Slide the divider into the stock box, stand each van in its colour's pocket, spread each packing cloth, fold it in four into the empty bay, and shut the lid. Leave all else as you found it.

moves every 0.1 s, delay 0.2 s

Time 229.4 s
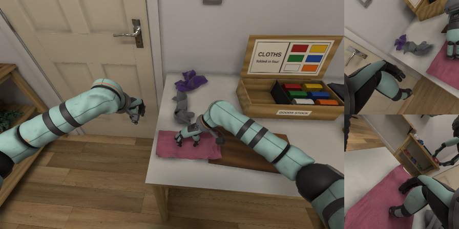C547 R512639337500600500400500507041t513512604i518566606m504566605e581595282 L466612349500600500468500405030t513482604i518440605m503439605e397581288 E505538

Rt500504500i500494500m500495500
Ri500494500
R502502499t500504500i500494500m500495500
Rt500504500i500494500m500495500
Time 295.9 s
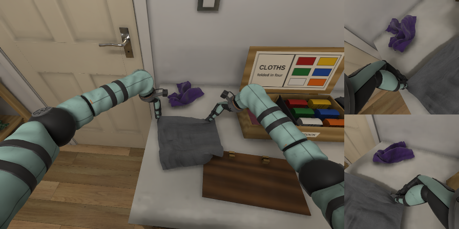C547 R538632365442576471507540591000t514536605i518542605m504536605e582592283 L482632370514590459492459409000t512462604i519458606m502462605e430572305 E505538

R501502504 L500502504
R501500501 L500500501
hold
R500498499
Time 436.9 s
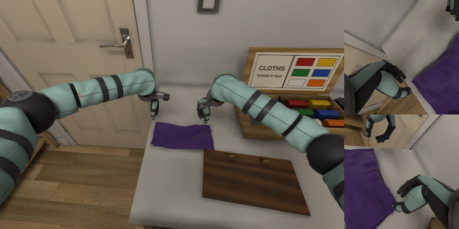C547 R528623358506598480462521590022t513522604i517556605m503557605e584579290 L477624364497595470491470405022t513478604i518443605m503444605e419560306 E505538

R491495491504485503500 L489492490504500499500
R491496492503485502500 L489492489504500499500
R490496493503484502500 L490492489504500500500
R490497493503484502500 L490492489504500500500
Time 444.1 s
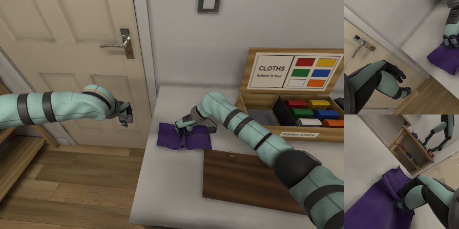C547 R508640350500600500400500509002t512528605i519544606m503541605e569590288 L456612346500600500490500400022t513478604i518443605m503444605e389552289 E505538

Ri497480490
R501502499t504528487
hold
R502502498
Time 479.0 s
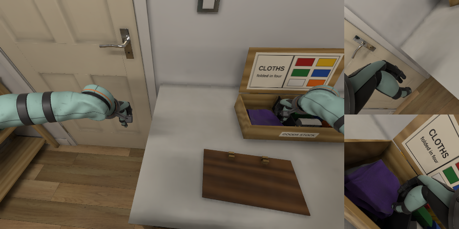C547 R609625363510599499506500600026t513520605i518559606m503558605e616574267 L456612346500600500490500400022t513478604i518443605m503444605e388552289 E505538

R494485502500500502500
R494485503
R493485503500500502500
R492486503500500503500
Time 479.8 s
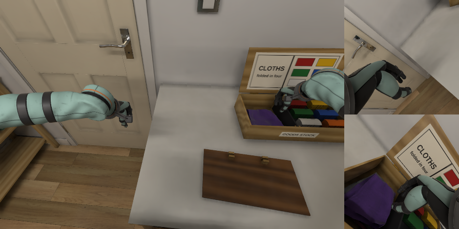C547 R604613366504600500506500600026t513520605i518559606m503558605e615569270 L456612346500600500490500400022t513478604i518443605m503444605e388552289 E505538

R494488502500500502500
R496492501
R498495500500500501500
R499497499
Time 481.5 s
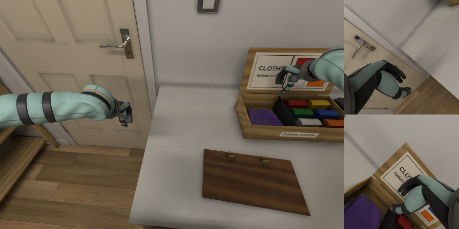C547 R600593373501599516505484599033t512516605i518563606m503562606e615565272 L456612346500600500490500400022t513478604i518443605m503444605e388552289 E505538

R498474510510500499500
R499475513509500500500
R499476515508500500500
R499478517508500500500
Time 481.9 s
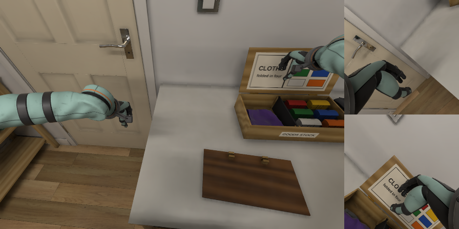C547 R599581379502595531505469595033t512516605i518563606m503562606e615563272 L456612346500600500490500400022t513478604i518443605m503444605e388552289 E505538

R500480519508500499500
R500483521508500499500
R500484522507500500500
R500486523506500500500
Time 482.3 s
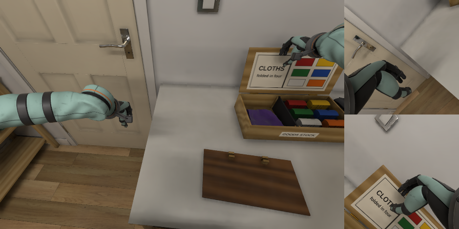C547 R599572388502591541504459591033t512516605i518563606m503562606e611561277 L456612346500600500490500400022t513478604i518443605m503444605e388552289 E505538

R501488523506501499500
R501488522506501499500
R500489521506500500500
R500493518505500500500
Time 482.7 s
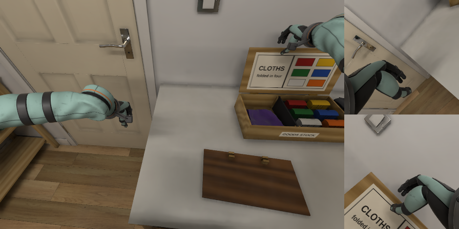C547 R600566400502587550504450586033t512516605i518563606m503562606e600557286 L456612346500600500490500400022t513478604i518443605m503444605e388552288 E505538

R501498515503500499500
R501502510502500499500
R500506504
R500505500501501500500
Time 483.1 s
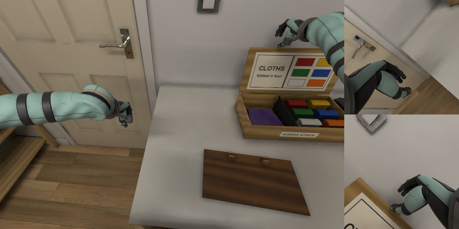C547 R600566408502584554503446584033t512516605i518563606m503562606e590552293 L456612346500600500490500400022t513478604i518443605m503444605e388552288 E505538

R499502499
hold
hold
hold
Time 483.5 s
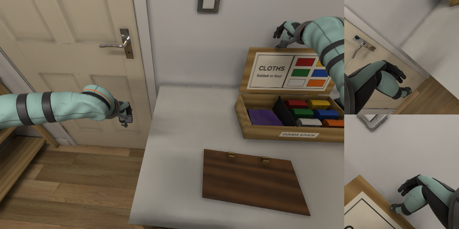C547 R600568409503584555504445584033t512516605i518563606m503562606e587552294 L456612346500600500490500400022t513478604i518443605m503444605e388552288 E505538

hold
R499503495t500504500i500496500m500497500
R499507493t501508499i500494499m500497499
R500509493t500503500i500497500m500497500
R500510492i500499500
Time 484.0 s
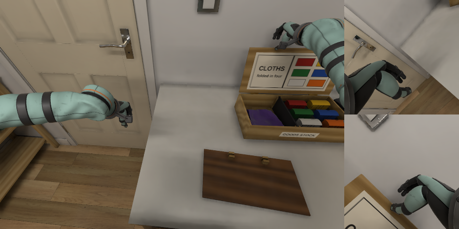C547 R600570409503584555504445584028t513519605i518560606m503560605e590555293 L456612346500600500490500400022t513478604i518443605m503444605e388552288 E505538

R499510492
R499510493499500500500
R498509493
R498507494
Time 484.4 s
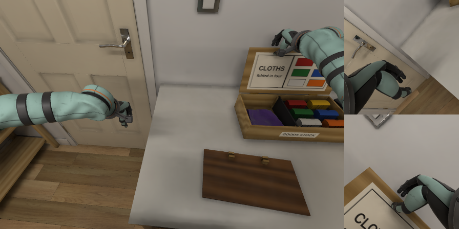C547 R600574407503584555504445584026t513520605i518559606m503559606e593558291 L456612346500600500490500400022t513478604i518443605m503444605e388552288 E505538

R499505495
R500502496
hold
hold
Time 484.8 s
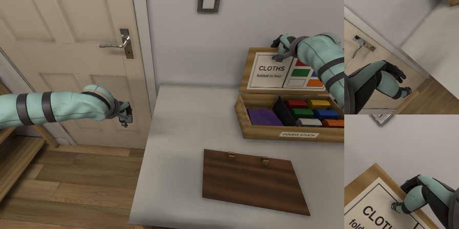C547 R600578406503584554504446584026t513520605i518559606m503559606e595561289 L456612346500600500490500400022t513478604i518443605m503444605e388552288 E505538

hold
hold
R499498496
hold
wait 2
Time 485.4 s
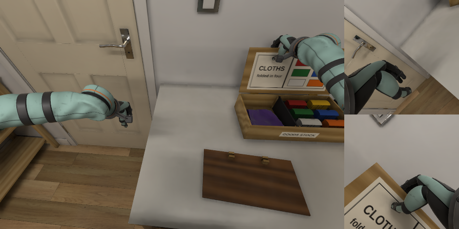C547 R600578405503584554504446584026t513520605i518559606m503559606e595562289 L456612346500600500490500400022t513478604i518443605m503444605e388552288 E505538

R499498496t500503499i500497499m500498499
R499497494t500508499i500494499m500497499
R499496493501500500500t501513497i499491498m501495499e506499496
R499497492t501514496i499490497m501495498
R500497492t500496501i500502501m500501501
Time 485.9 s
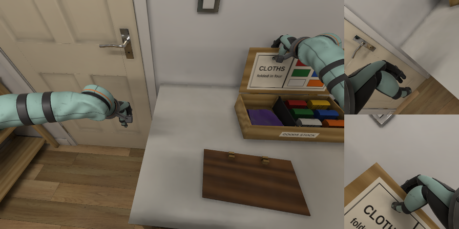C547 R600578404503584554504446584019t513524604i518556605m503557605e598562287 L456612346500600500490500400022t513478604i518443605m503444605e388552288 E505538

R499498493t499491502i500505501
R499498493t499489502i501506501
R499497492t500495501m500501500
R499497492t500499500
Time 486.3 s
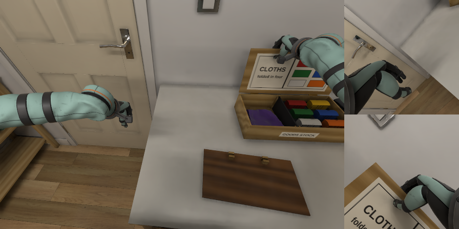C547 R600577402503584555504445584017t513526604i517555605m504556605e600563286 L456612346500600500490500400022t513478604i518443605m503444605e388552288 E505538

R500497492
R500497493i500499501
R499498493t500501500
R498498493i499498500
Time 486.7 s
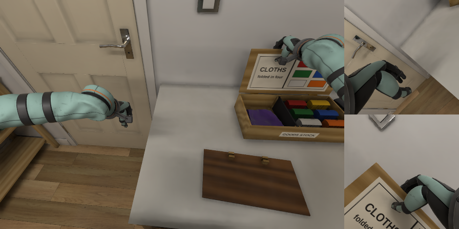C547 R600577400503584555504445584024t512521605i518559605m503557605e603564283 L456612346500600500490500400022t513478604i518443605m503444605e388552288 E505538

R499498493i499497499
R500498492
R499498492
R499498493
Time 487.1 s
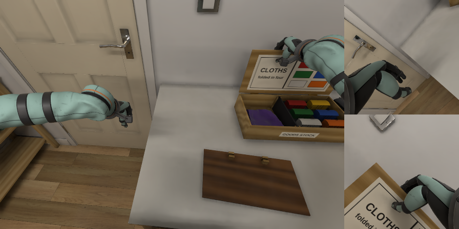C547 R599576397503584555504445584022t513522605i518557606m503557605e606565281 L456612346500600500490500400022t513478604i518443605m503444605e388552288 E505538

R499498493
R499498493
R499498493
R499498493
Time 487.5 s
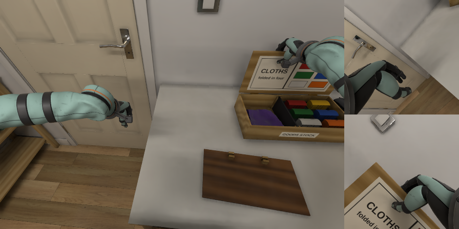C547 R599576395503584555504445584022t513522605i517556605m503557605e608566279 L456612346500600500490500400022t513478604i518443605m503444605e388552288 E505538

R500499493
R500499493
hold
hold
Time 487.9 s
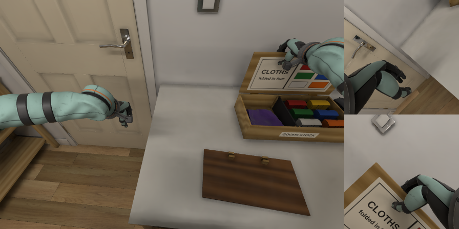C547 R599576392503584555504445584022t513522605i517556605m503557605e610567277 L456612346500600500490500400022t513478604i518443605m503444605e388552288 E505538

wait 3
R499498499
hold
hold
R499499497
R499500495
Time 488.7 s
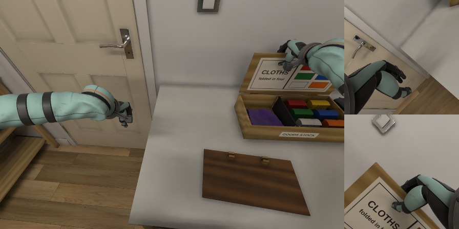C547 R599576391503584555504445584022t513522605i517556605m503557605e610567276 L456612346500600500490500400022t513478604i518443605m503444605e388552289 E505538

R500500493
R500499492
R499499492501500500500
R499500491
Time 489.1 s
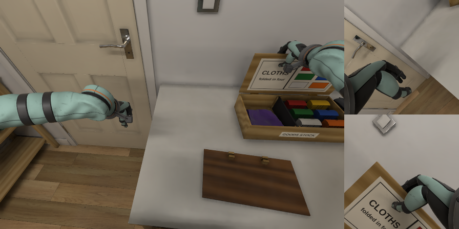C547 R599577390503584555504445584022t513522605i517556605m503557605e611567275 L456612346500600500490500400022t513478604i518443605m503444605e388552288 E505538

R499500489
R499500489501500500500
R499500488
R499500488501500500500
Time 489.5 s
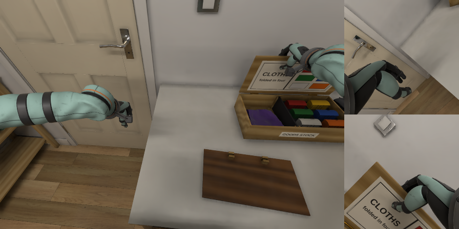C547 R599578386503583556504444583022t513522605i517556605m503557605e614569272 L456612346500600500490500400022t513478604i518443605m503444605e388552289 E505538

R499502488
R499502487501500500500
R499502487
R499503486501500500500
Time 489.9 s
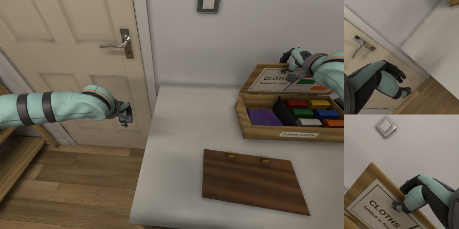C547 R598579380503582557504443582022t512522605i517556605m503557605e617571267 L456612346500600500490500400022t513478604i518443605m503444605e388552289 E505538

R499504486
R500504486501500500500
R499505486
R498506487501499500500
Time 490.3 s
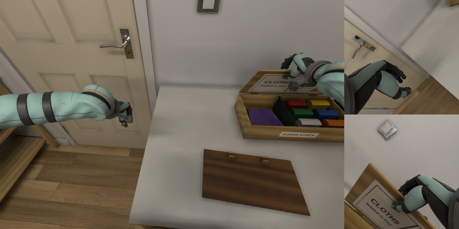C547 R598581375503581558504442581022t512522605i517556605m503557605e619573263 L456612346500600500490500400022t513478604i518443605m503444605e388552289 E505538

R499506487502500500500e505504489
R499506486t501501500e505504489
R499507486501500500500
R499507487
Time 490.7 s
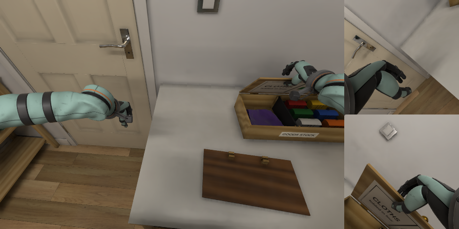C547 R598584370503580560504440580022t512521605i517556605m503557605e622575257 L456612346500600500490500400022t513478604i518443605m503444605e388552289 E505538

R499508488501500500500t500502499
R499508488502500500500
R499508488
R498509488501500500500
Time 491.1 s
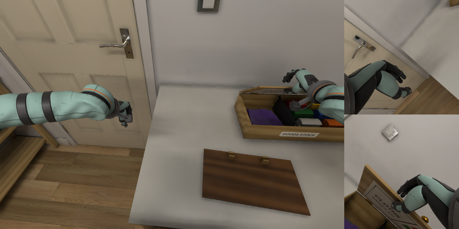C547 R598588364503579561504439579022t513521605i517556605m503557605e624578252 L456612346500600500490500400022t513478604i518443605m503444605e388552289 E505538

R498510489t500502500
R499510490501500500500
R499509490
R499509491501500500500
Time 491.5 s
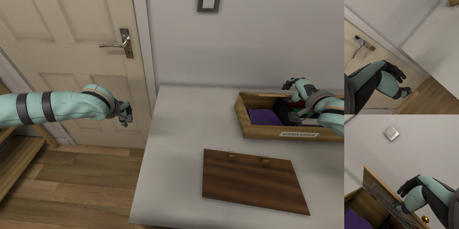C547 R597593360503578562504438578022t513522604i517556605m503557605e624582247 L456612346500600500490500400022t513478604i518443605m503444605e388552289 E505538

R499510491502500500500
R499510492
R499509493501500499500
R499509493
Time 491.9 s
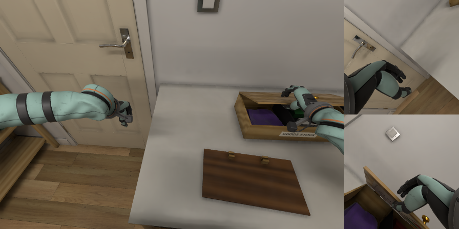C547 R597599356503577564504436577021t513522604i517556605m503557605e623588241 L456612346500600500490500400022t513478604i518443605m503444605e388552289 E505538

R499509493501500500500
R500509494
R500508495501500500500
R499508495t500501500
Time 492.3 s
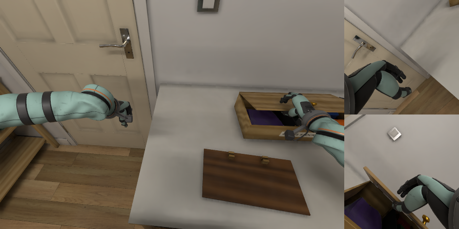C547 R597603354503576565504435576021t513522604i517556605m503557605e622591239 L456612346500600500490500400022t513478604i518443605m503444605e388552289 E505538

R499507496
R499506497501500500500
R499506497
R500505497
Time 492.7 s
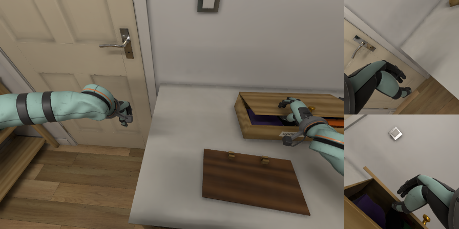C547 R597607352503575566504434575022t513522605i517556605m503557605e621594236 L456612346500600500490500400022t513478604i518443605m503444605e388552289 E505538

R500503497
R499502498501500500500
R499501498
hold
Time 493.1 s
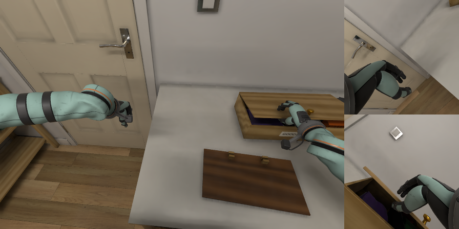C547 R597610351503575566504433575022t513522605i517556605m503557605e619597235 L456612346500600500490500400022t513478604i518443605m503444605e388552289 E505538

hold
R500499499
R500501498
R499503496
R499503495t499501500
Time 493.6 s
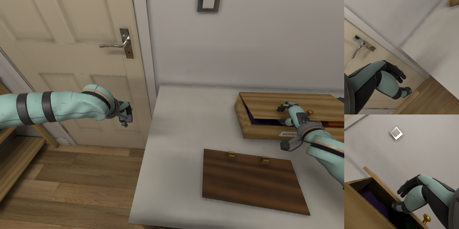C547 R597611351503574567504433574022t513522605i517556605m503557605e619598234 L456612346500600500490500400022t513478604i518443605m503444605e388552289 E505538

R499503496
R499503496
R500502495
R500501495
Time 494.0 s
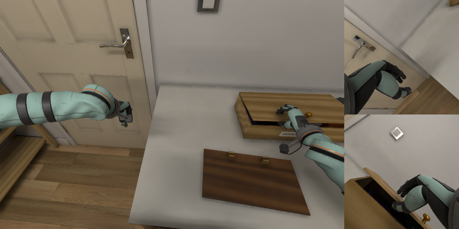C547 R597613350503574567504433574022t512522605i517556605m503557605e618599233 L456612346500600500490500400022t513478604i518443605m503444605e388552289 E505538

R499501496t500501499
R499500496
R500500497t501501499
R500500497
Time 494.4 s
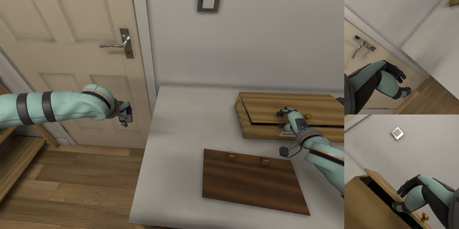C547 R597614348503574567504433574022t512522604i517556605m503557605e617600231 L456612346500600500490500400022t513478604i518443605m503444605e388552289 E505538

R499499497
R499499497t500502500
R500499497
R500499497
